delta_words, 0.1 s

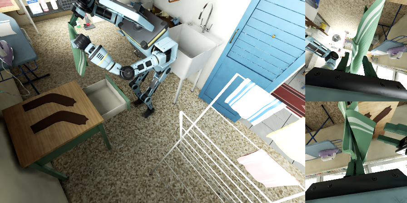R -500 571 1025, -55 71 -44, 63 0 -78, 3. L -438 641 939, -42 50 76, -85 8 -52, 40. Base. Camera 1806, 8 81 59, 100 -10 0

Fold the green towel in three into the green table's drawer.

R right 0 tipaway 0 close 3 L left 8 down 11 away 4 tipaway 6 cw 4 tipleft 1 close 4 B500500500
